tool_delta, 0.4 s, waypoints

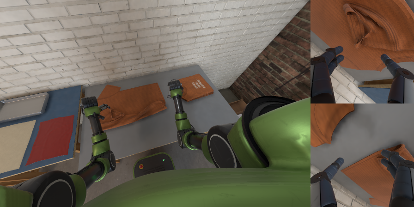R 140 748 589, -6 98 20, -27 17 -95, 90, tips 0 -54 145, 12 53 147, -12 53 147. L -414 747 380, 7 89 46, -60 40 -69, 89, tips 0 54 146, 12 -52 147, -12 -52 147. Base. Head -15 58. Camera 855, 0 85 53, 100 0 0

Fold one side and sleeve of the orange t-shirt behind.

R500500500501500500501t500500500i500500500m500500500 L531488512513503488501t500500500i500500500m500500500 B500499500
